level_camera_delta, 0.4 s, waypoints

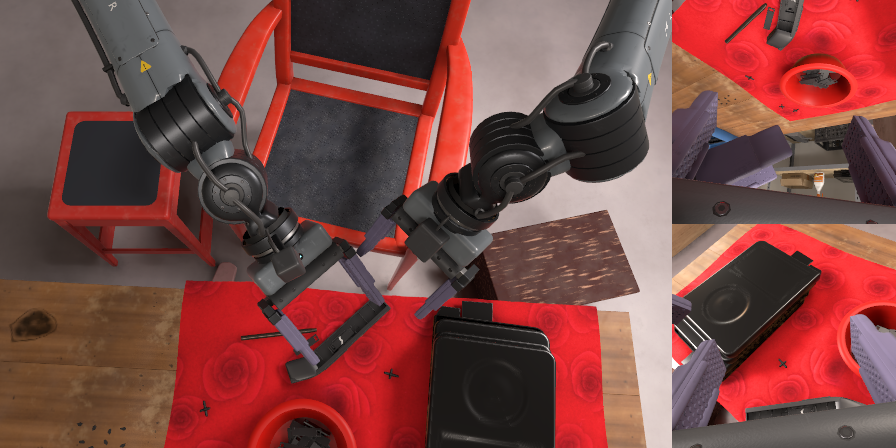R 9 604 71, 55 55 -63, -74 -2 -67, 94. L 79 604 129, -43 82 -38, 67 0 -74, 94. Base. Camera 871, 1 95 31, 100 -1 0

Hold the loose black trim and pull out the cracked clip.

R499597499 L500597500 B500500500
